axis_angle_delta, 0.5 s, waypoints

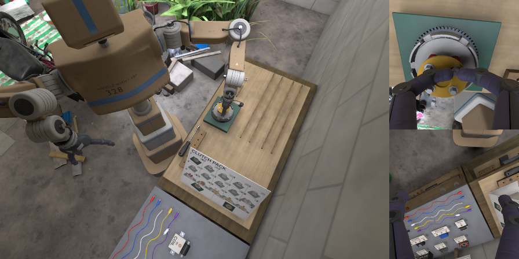R 340 -227 1274, 0 0 -100, 0 100 0, 126, tips 0 -74 146, 0 74 147. L 315 424 956, -1 0 -100, 60 -80 0, 4, tips 0 12 130, 0 -9 131. Base. Camera 714 34 1961, -35 16 -92, 49 87 -4

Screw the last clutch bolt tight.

right position: 0.0 0.0 0.0; rotation: 0.93 -0.36 0.02 0.2
left position: 0.1 -0.2 -0.1; rotation: 0.00 -0.01 -1.00 56.4; gripper: 0.0; thumb: 0.0 -0.9 -0.5; index: 0.0 1.6 -1.0
base: 0.0 0.0 0.0
